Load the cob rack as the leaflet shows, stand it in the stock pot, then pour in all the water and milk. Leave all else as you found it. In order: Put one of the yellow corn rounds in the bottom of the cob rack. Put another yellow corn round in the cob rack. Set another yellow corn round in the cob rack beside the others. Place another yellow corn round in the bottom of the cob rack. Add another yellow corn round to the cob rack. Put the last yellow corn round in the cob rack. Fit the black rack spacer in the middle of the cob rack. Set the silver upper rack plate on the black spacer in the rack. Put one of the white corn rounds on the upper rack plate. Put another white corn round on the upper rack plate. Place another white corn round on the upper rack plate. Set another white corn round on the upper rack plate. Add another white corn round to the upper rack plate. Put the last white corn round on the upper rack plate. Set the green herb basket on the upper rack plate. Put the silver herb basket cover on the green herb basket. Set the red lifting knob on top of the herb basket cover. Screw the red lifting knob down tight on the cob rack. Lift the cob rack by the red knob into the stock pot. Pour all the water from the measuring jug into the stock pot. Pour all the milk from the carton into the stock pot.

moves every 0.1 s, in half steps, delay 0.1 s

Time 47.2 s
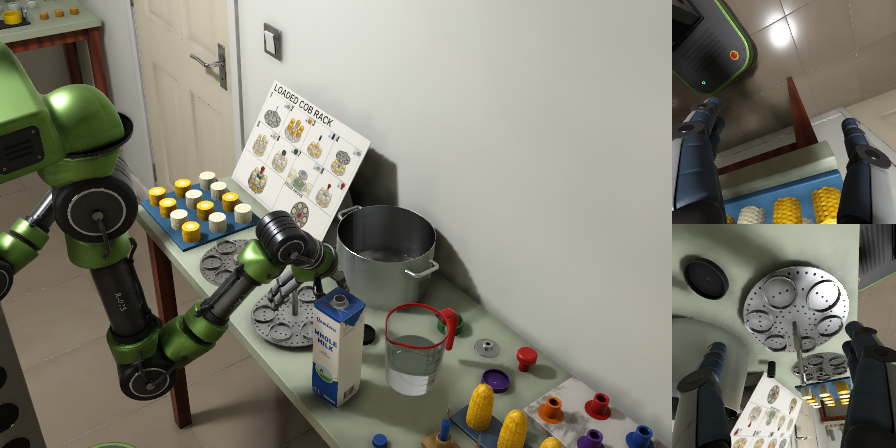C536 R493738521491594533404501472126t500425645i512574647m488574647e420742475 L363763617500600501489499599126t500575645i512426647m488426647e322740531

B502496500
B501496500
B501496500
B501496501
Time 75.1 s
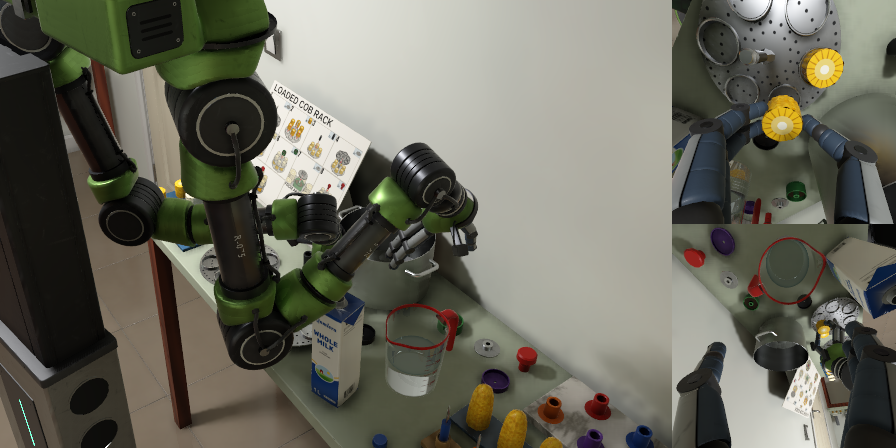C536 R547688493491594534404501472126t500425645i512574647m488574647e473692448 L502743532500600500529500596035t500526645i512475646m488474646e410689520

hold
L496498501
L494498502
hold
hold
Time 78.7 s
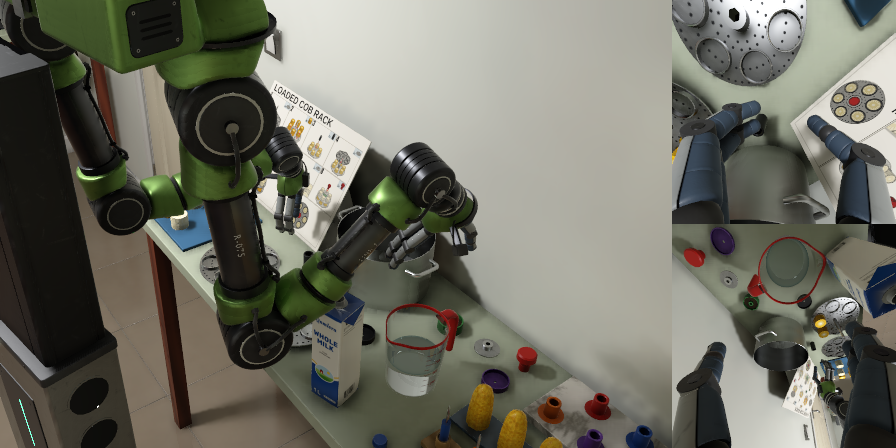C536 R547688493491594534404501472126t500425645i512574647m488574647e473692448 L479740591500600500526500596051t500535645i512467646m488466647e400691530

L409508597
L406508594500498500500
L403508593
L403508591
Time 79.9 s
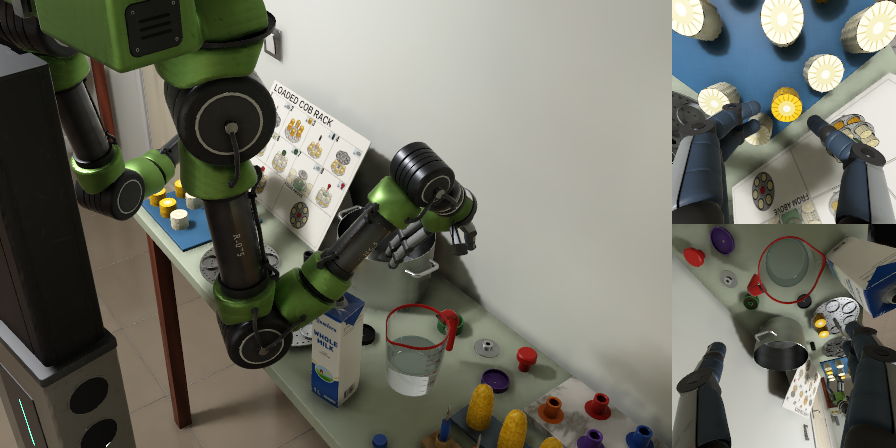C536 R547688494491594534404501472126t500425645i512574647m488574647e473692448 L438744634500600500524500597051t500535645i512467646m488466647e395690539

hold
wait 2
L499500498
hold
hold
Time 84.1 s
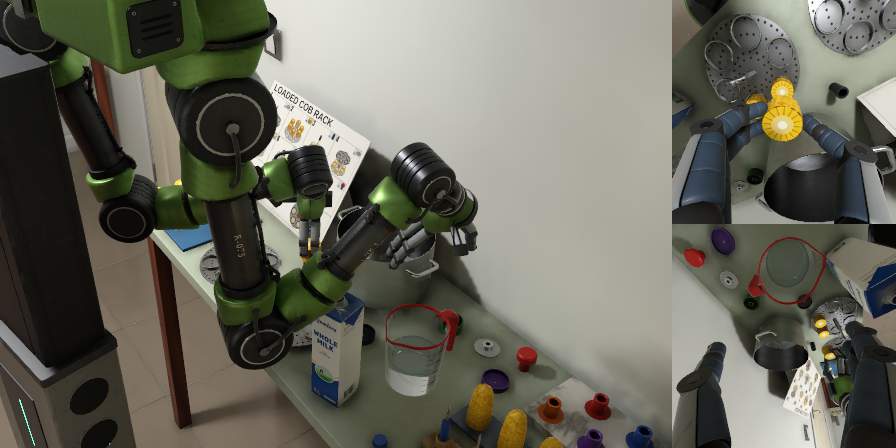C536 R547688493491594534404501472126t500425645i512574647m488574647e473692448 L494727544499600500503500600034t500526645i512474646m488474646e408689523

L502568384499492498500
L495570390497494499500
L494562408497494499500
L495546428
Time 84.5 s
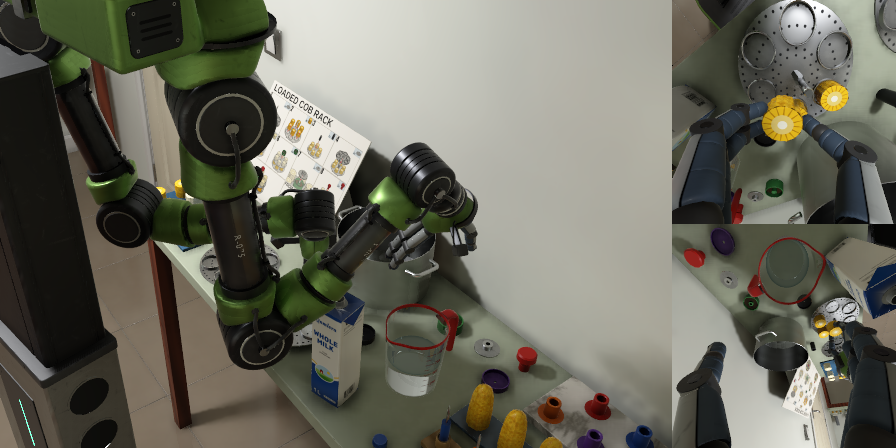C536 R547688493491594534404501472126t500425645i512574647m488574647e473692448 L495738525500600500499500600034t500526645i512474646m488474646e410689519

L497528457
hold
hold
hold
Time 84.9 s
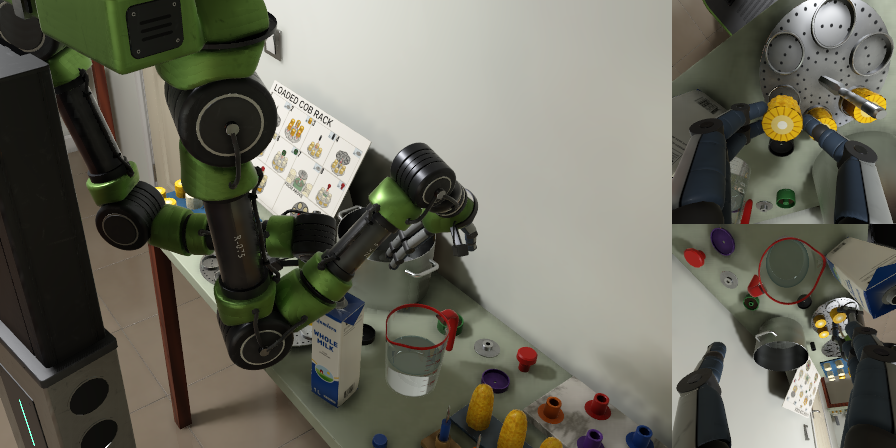C536 R547688493491594534404501472126t500425645i512574647m488574647e473692448 L495743517500600500498500600034t500526645i512474646m488474646e410689516

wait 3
L496498501
hold
hold
L496498501
hold
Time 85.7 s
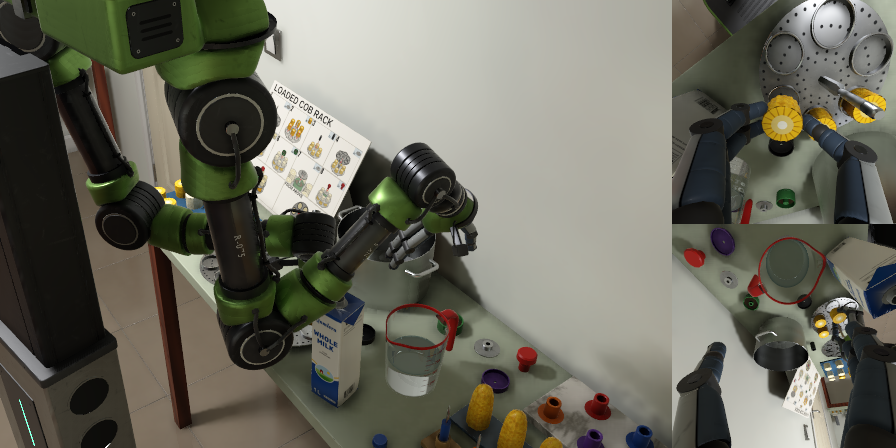C536 R547688493491594534404501472126t500425645i512574647m488574647e473692448 L495743518500600500498500600034t500526645i512474646m488474646e410689517

hold
L496512501
L496528501
L496540501500498500500
L498542501
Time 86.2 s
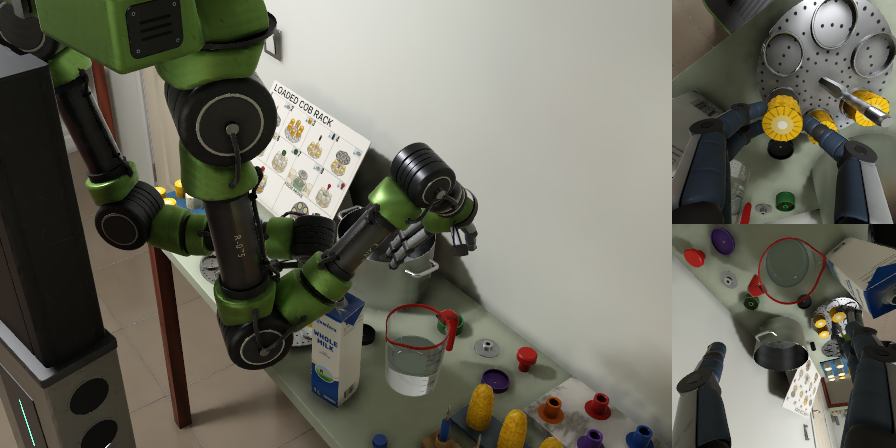C536 R547688493491594534404501472126t500425645i512574647m488574647e473692448 L494745518500600500498500600034t500526645i512474646m488474646e410689517

L498536501
L497528499t500491498i500507498m500509498
L496518499t500497499i500502499m500503499
Lt500501500i500499500m500499500
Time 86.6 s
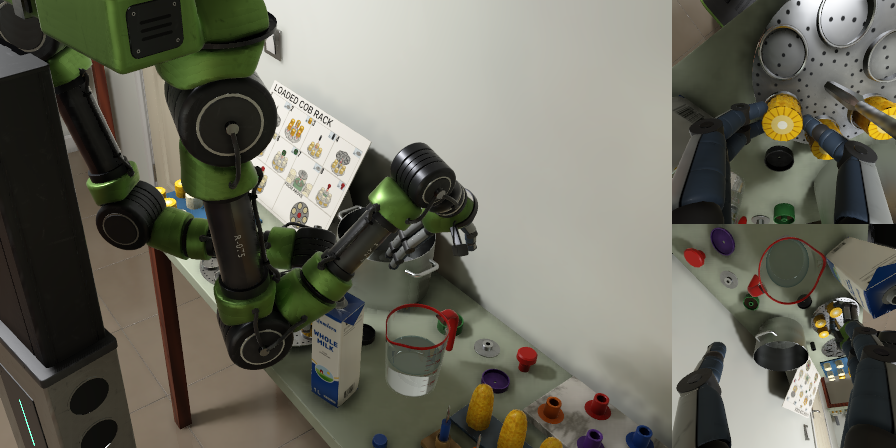C536 R547688493491594534404501472126t500425645i512574647m488574647e473692448 L495752518500600500497500600035t500526645i512474646m488474647e410689517

Lt500502500i500498500m500498500
L498496501t500503500i500497500m500497500
L498476501t500504500i500496500m500496500
L498448501
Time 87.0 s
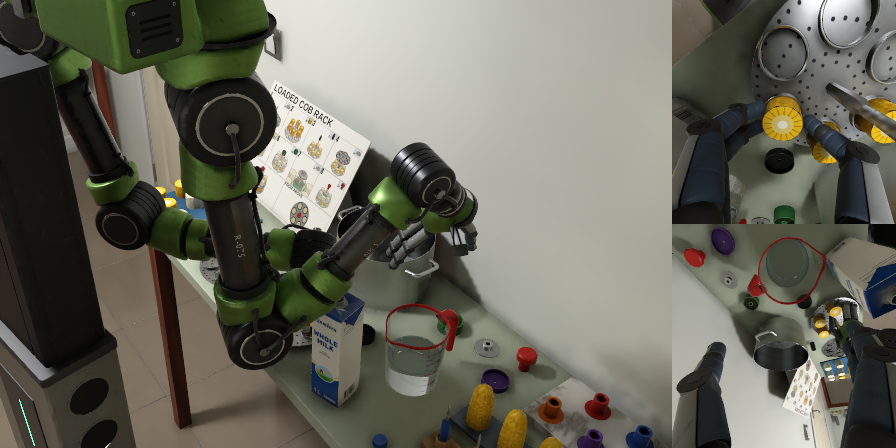C536 R547688493491594534404501472126t500425645i512574647m488574647e473692448 L494752518500600500497500600041t500529645i512472646m488471647e410689517

L497412499t500503500i500497500
L498386501
L495370506m500499500
L491372518503496501500t500503500i500497500m500497500
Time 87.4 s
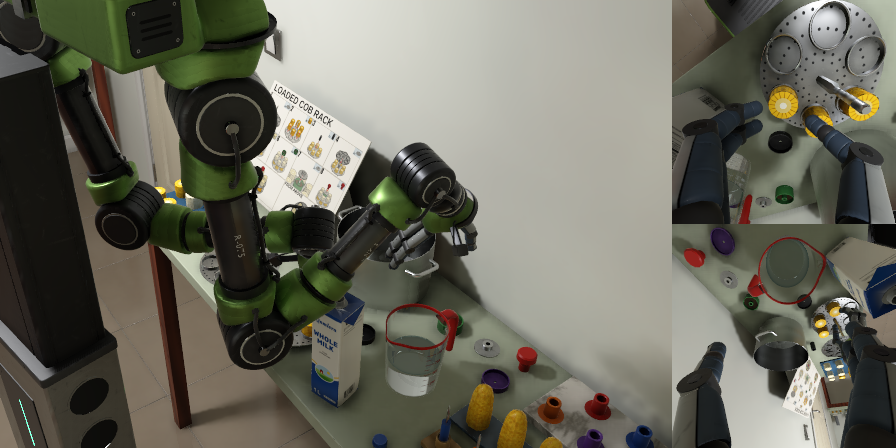C536 R547688493491594534404501472126t500425645i512574647m488574647e473692448 L495737518500600500497500600047t500533645i512469646m488469647e410689517

L476404549501484502500
L463446585500472500500m500498500
L451486613500464500500
L447508625500462500500
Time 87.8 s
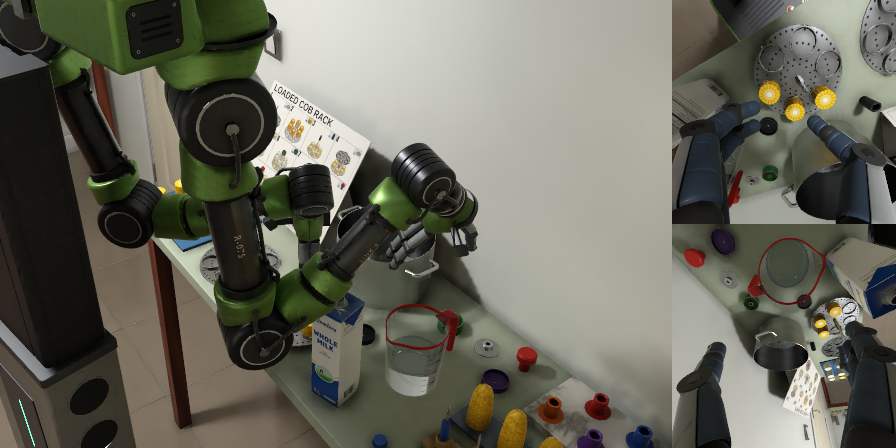C536 R547688493491594534404501472126t500425645i512574647m488574647e473692448 L491722527500600500487500599051t500535645i512466646m488466647e411689518

L442518625501462502500
L438520624503460501500
L432520619503460501500
L427520615502460499500
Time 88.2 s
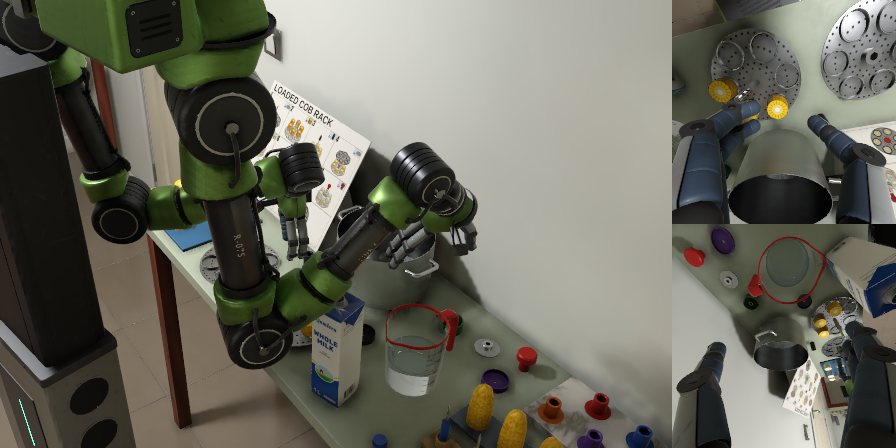C536 R547688494491594534404501472126t500425645i512574647m488574647e473692448 L481725548500600500465500594052t500535645i512466646m488466647e405690523

L419522609502460499500
L411522605502460499500
L403522599503460501500
L399522594501460502500
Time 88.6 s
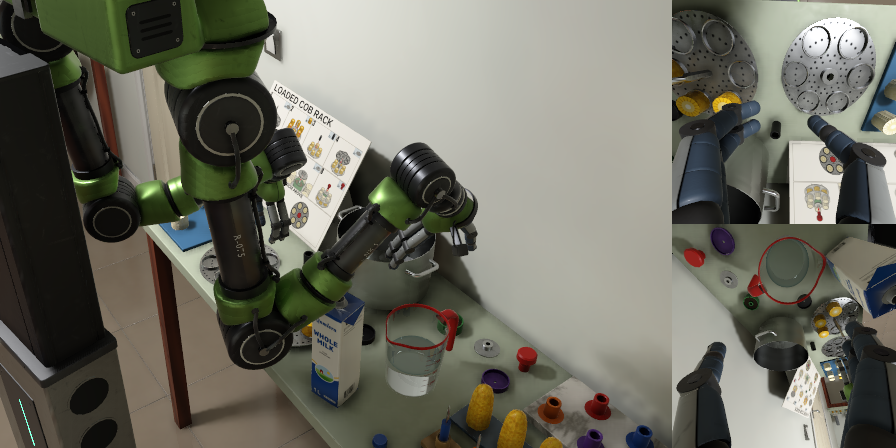C536 R547688493491594534404501472126t500425645i512574647m488574647e473692448 L468729567500600500444500583052t500535645i512466646m488466647e398691525

L396522591501460502500
L396522589502462499500
L395522587502462499500
L395520587503462501500
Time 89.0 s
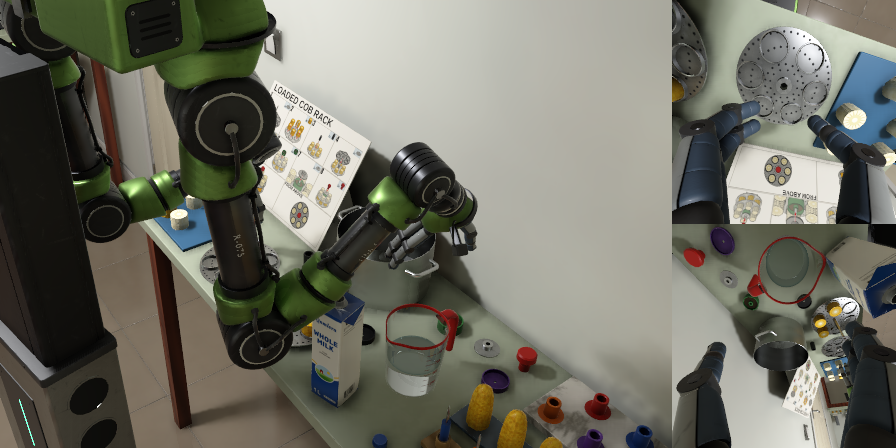C536 R547688493491594534404501472126t500425645i512574647m488574647e473692448 L450733583500600499426501567052t500535645i512466646m488466647e392692525

L395520587501460502500
L395522587501460502500
L395522587503462501500
L393522588503462501500
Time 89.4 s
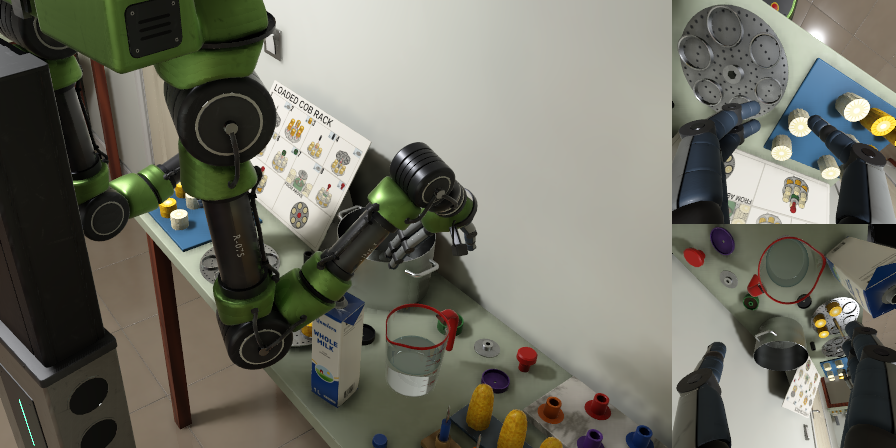C536 R547688493491594534404501472126t500425645i512574647m488574647e473692448 L432737598500600499412501548052t500535645i512466646m488466647e390692526

L393520588503462501500
L394520590502460499500
L396520589503462501500
L399520586501462502500
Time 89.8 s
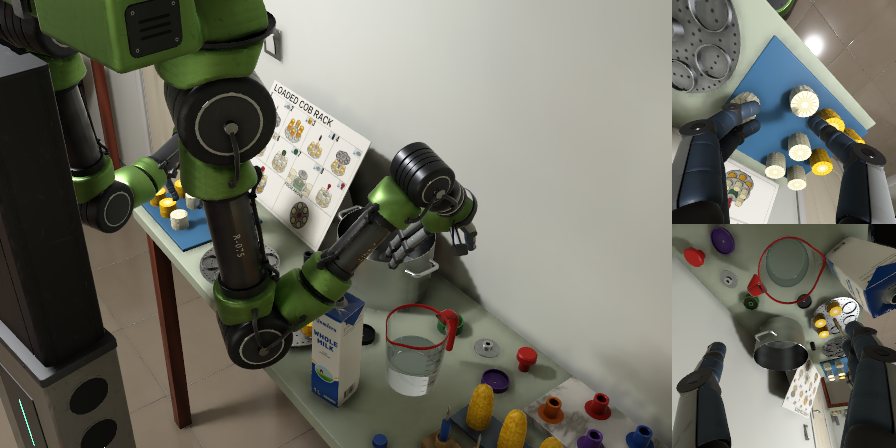C536 R547688494491594534404501472126t500425645i512574647m488574647e473692448 L414741613501600500404501527052t500535645i512466646m488466647e391692531

L414518573501468502500
L434512556501476502500
L461506531503486501500
hold
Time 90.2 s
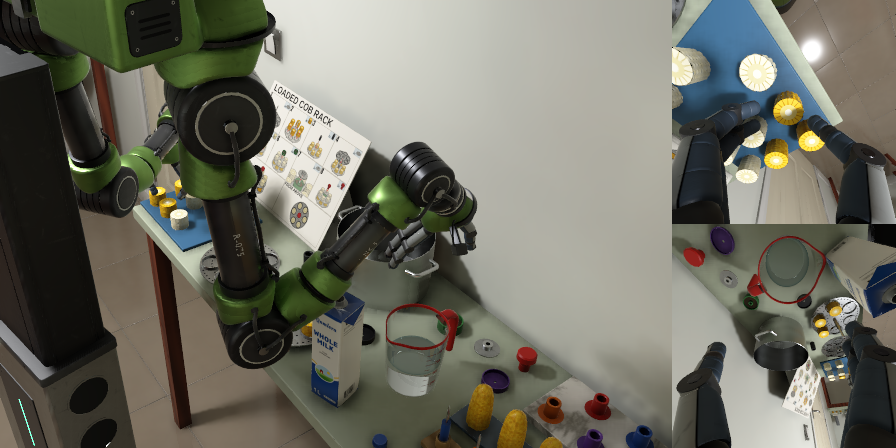C536 R547688494491594534404501472126t500425645i512574647m488574647e473692448 L400744625500600499400500510052t500535645i512466646m488466647e392690540

L494498502
L499498498
L499498498500500500500
L499502498
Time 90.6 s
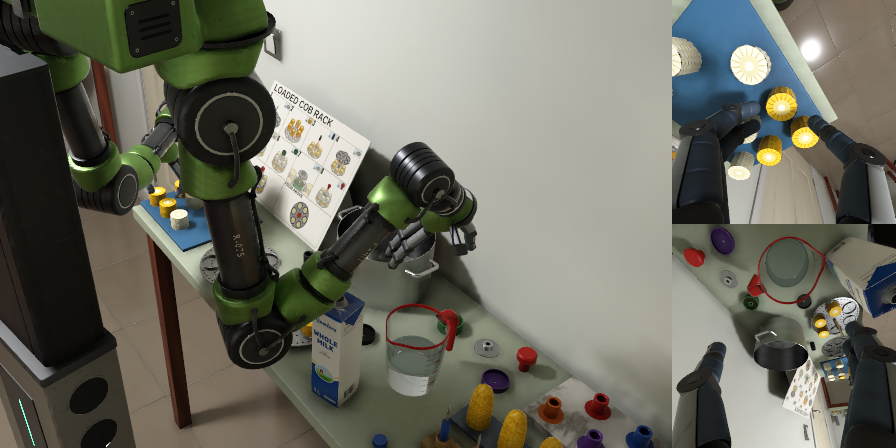C536 R547688493491594534404501472126t500425645i512574647m488574647e473692448 L399744626500600500400500508052t500535645i512466646m488466647e392690541

L501514497
L503528497
L503540497
L501544497t500496500i500504500m500504500
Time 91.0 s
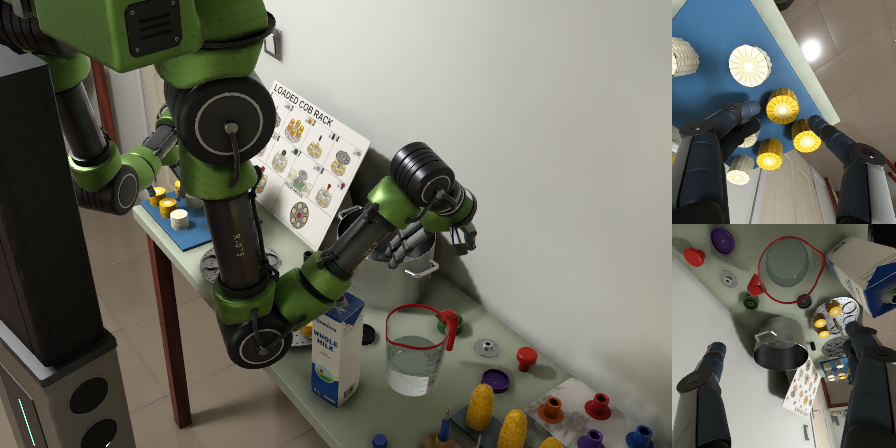C536 R547688494491594534404501472126t500425645i512574647m488574647e473692448 L399747626500600500400500508052t500535645i512466646m488466647e392690541

L499540498t500495500m500505500
L499532498i500504500m500505500
L499520498t500496500i500505500m500505500
Lt500496500m500505500
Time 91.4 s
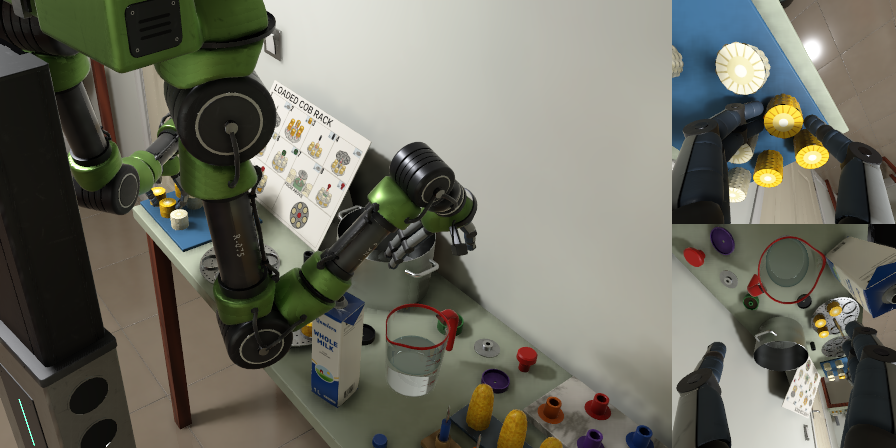C536 R547688494491594534404501472126t500425645i512574647m488574647e473692448 L400753626500600500400500508043t500531645i512470646m488471647e392690542

Lt500496500i500504500m500505500
Lt500501500i500504500m500501500
Lt500501500i500504500
L499494498t500497500i500501500m500502500
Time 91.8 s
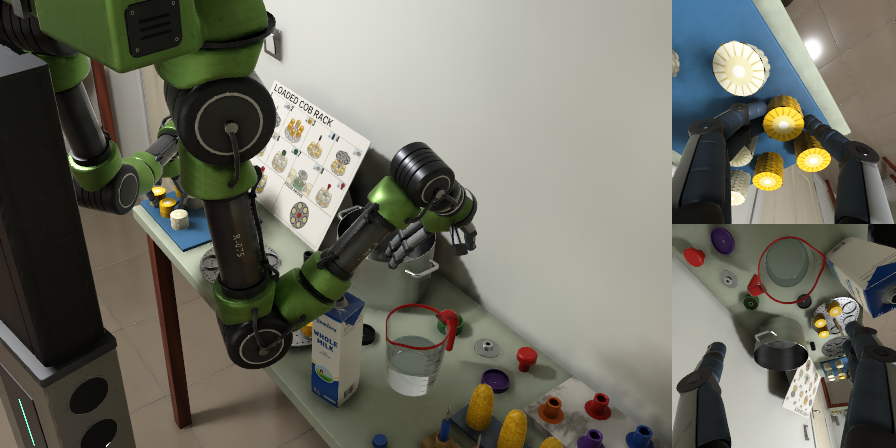C536 R547688494491594534404501472126t500425645i512574647m488574647e473692448 L400754626500600500400500508038t500529645i512474646m488473647e392690542

L499476498t500491498i500503499m500506498
L501452496500502500500t500489497i500505499m500508498
L507420489500506500500
L518404476500512500500t500491498i500507498m500509498
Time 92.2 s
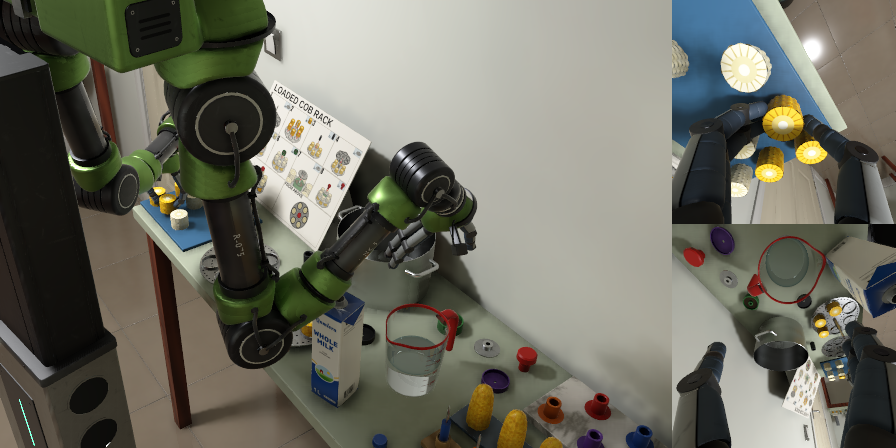C536 R547688494491594534404501472126t500425645i512574647m488574647e473692448 L400750625500600500400500508035t500527645i512474646m488474647e392690541

L540420454500524500500t500491498i500508498
L560452431500534500500t500489498i500509498m500511498
L576484414498542501500t500488497i500510498m500511497
L581498410500544500500
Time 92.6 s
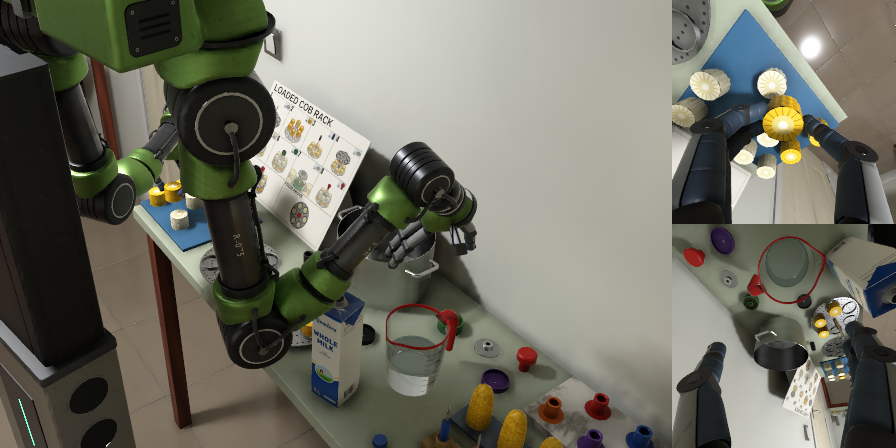C536 R547688494491594534404501472126t500425645i512574647m488574647e473692448 L407738618500600500403500523035t500527645i512475646m488475647e391691536

L581504410499546498500m500511497
L580506412499546498500
L580506412497546499500
L580506412497546499500
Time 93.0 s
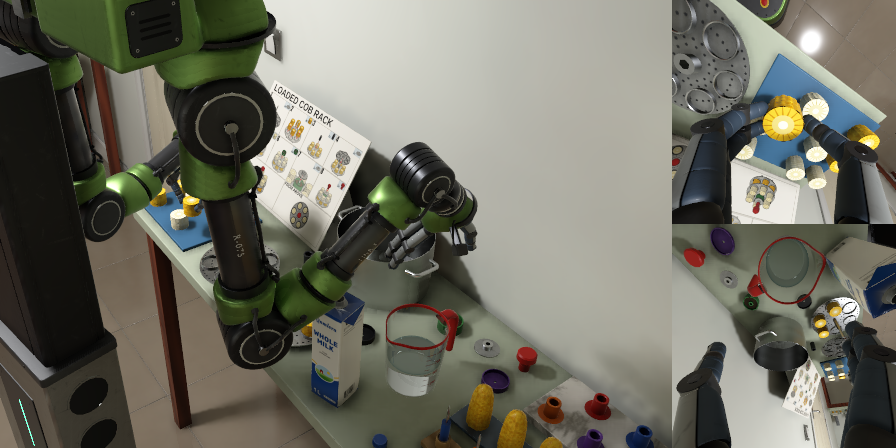C536 R547688493491594534404501472126t500425645i512574647m488574647e473692448 L421738603500600500412499548035t500527645i512475647m488475647e388692525

L579506411499544498500
L579506411499544498500
L581506410499546498500
L582506412499546498500
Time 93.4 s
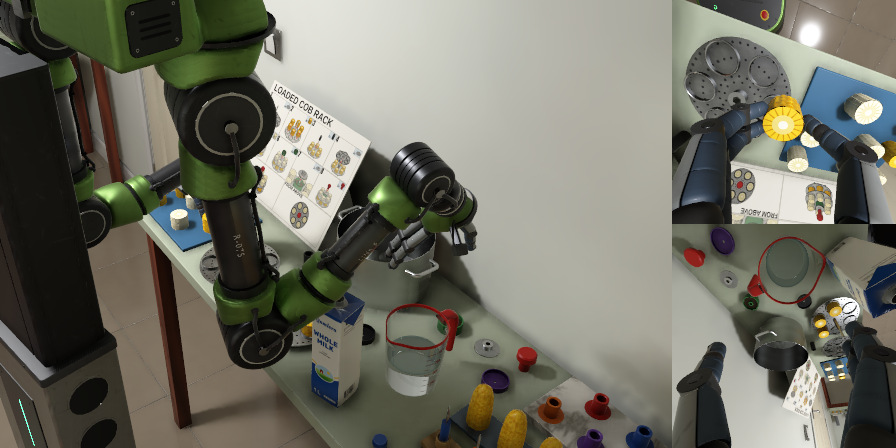C536 R547688494491594534404501472126t500425645i512574647m488574647e473692448 L435739588499600500428499569035t500527645i512475647m488475647e384692519

L582506412499546498500
L580506412499544498500
L579506411497546499500
L579506411497546499500
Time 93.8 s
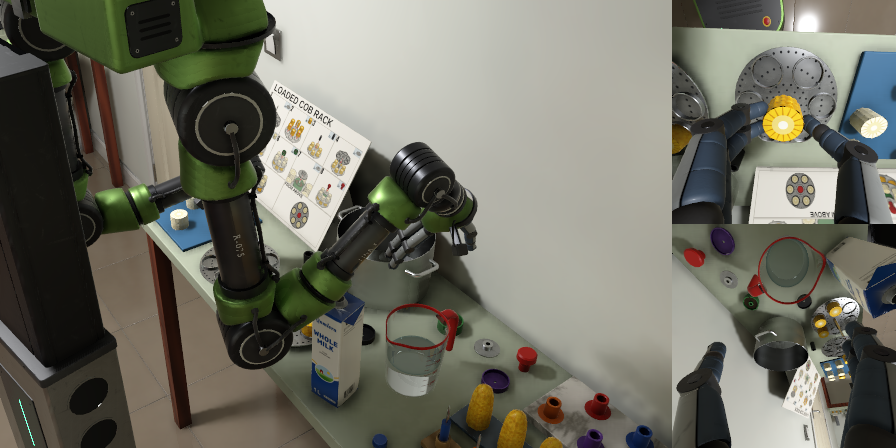C536 R547688493491594534404501472126t500425645i512574647m488574647e473692448 L449740573499600501449499586035t500527645i512475647m488475647e381692519

L581506410497546499500
L582506412499546498500
L582506412499544498500
L578506415499544498500
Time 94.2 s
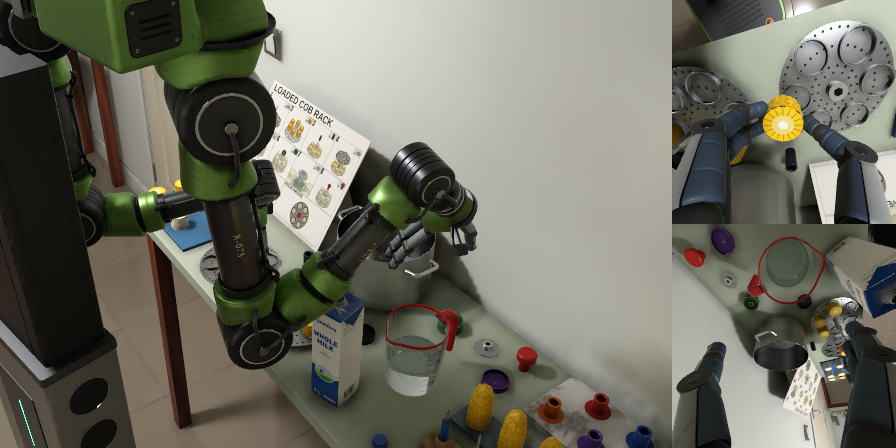C536 R547688493491594534404501472126t500425645i512574647m488574647e473692448 L463742558500600500474499597035t500527645i512475647m488475647e384692521

L567504425497538499500
L551502442497530499500
L531500465497518499500
L514500483
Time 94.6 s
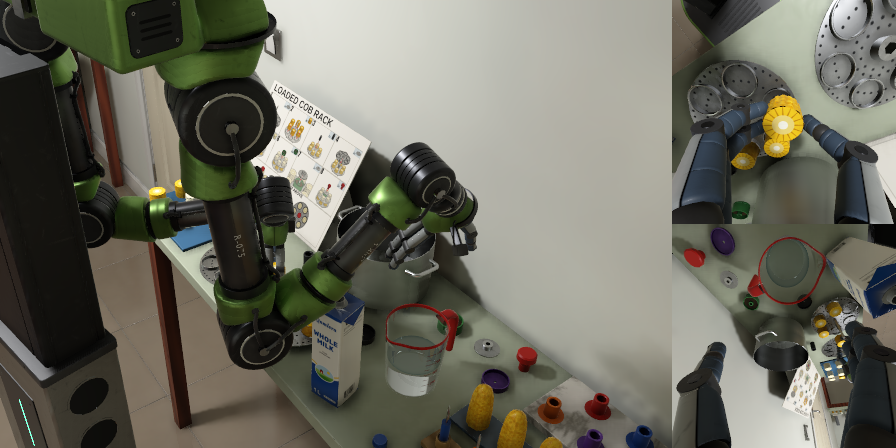C536 R547688493491594534404501472126t500425645i512574647m488574647e473692448 L475743546500600500496500600035t500527645i512475647m488475647e389692522

L501500496500502500500
hold
hold
L496512499
L494528500
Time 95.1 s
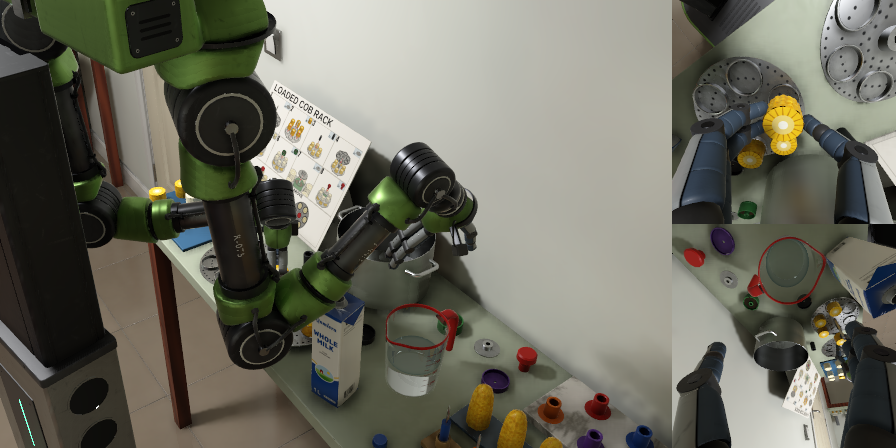C536 R547688493491594534404501472126t500425645i512574647m488574647e473692448 L476743544500600500498500600035t500527645i512475647m488475647e390692522

L494540500
L494542500
L496536501
L498530501t500491498i500507498m500508498
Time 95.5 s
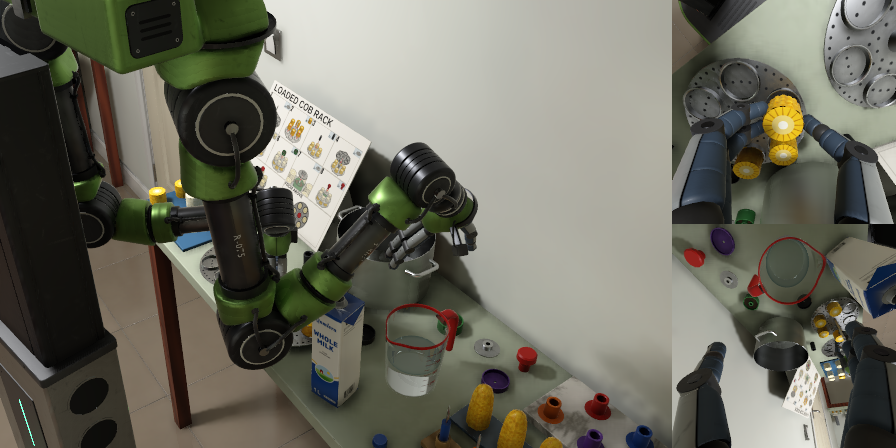C536 R547688493491594534404501472126t500425645i512574647m488574647e473692448 L475748544500600500498500600035t500527645i512475647m488475647e390692522

L498518501t500497499i500502499m500503499
L497508499t500501500i500499500m500499500
L497502499t500502500i500498500m500498500
L497496499t500503500i500497500m500497500
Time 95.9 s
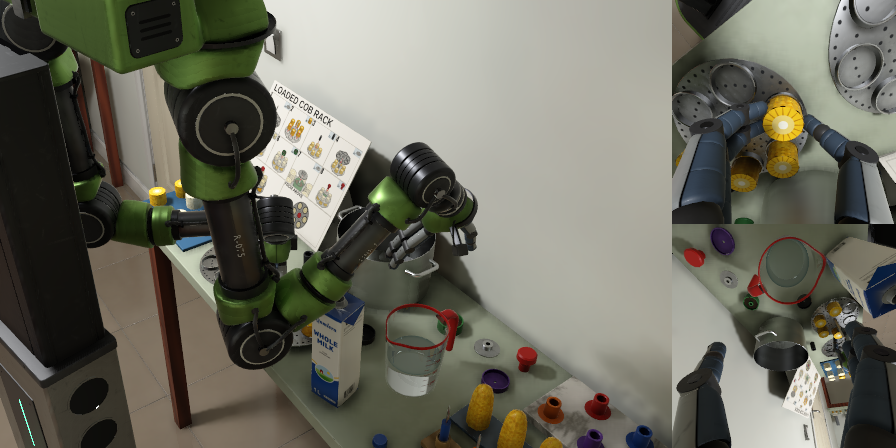C536 R547688493491594534404501472126t500425645i512574647m488574647e473692448 L475752545500600500498500600037t500528645i512474647m488474647e390692522

L497476499t500504500i500496500m500496500
L496450501t500504500i500495500m500495500
L488420510t500504500i500495500m500495500
L475404527
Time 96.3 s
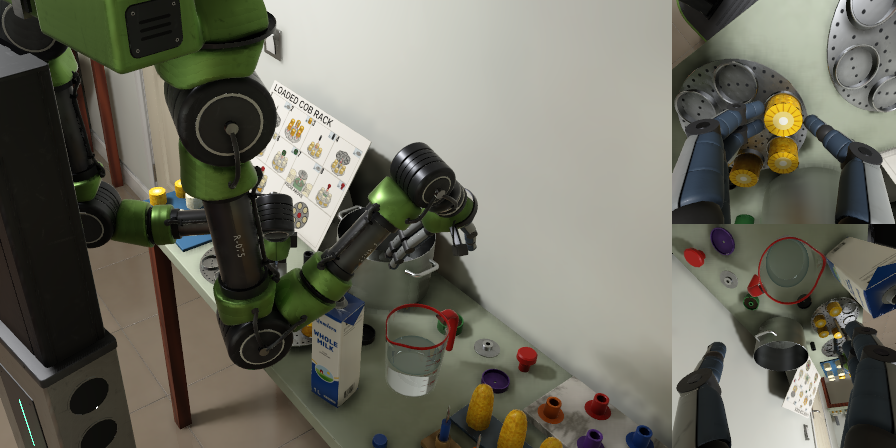C536 R547688493491594534404501472126t500425645i512574647m488574647e473692448 L475749544500600500498500600045t500532645i512470647m488470647e389692521

L450424553500498500500
L426458579500496500500
L410490595500494500500
L406502601
